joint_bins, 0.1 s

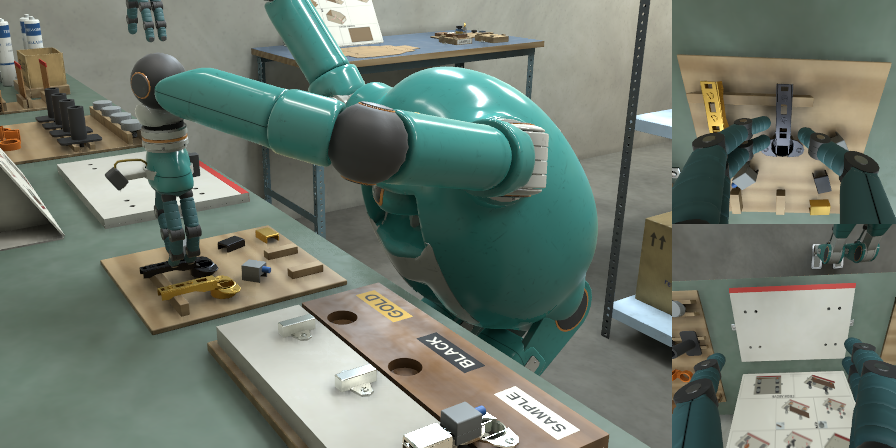R joints 28 147 13 60 -41 115 90, 421 -439 291, 0 0 -100, 0 100 0, 126, tips 0 -75 146, 12 74 147, -12 74 147. L joints 133 50 -75 82 -76 99 -29, 560 67 45, -1 0 -100, -3 -100 0, 29, tips 0 24 145, 12 -23 146, -12 -23 146. Torso joints 302. Base. Camera 867 1034 447, -47 -81 -35, -86 51 -2

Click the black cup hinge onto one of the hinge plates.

128 128 128 128 128 128 128 255 128 128 128 128 128 128 128 128 128 127 128 128 129 127 127 129 59 128 128 128 128 128 128 128 128 128 128 128 128 128
